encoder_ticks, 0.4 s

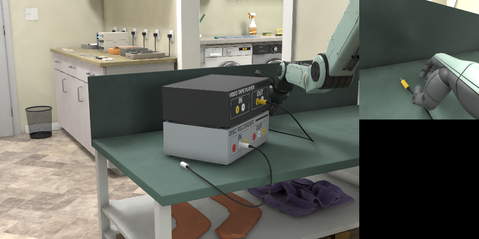R joints 36 39 50 8 -47 26, 750 -407 33, 35 24 -91, 55 -83 0, 13, tips 22 34 128, 23 78 130, 8 53 89, -13 48 79. Torso joints 765. Base. Camera -369 1043 440, 72 -66 -22, -68 -73 -2
2457,2494,2619,2144,1519,2340,13,22,34,128,23,78,130,8,53,89,-13,48,79,765,0,0,2048

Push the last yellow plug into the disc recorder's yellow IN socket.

2448,2502,2596,2137,1534,2349,13,22,33,129,23,78,130,8,53,89,-13,48,79,765,0,0,2048
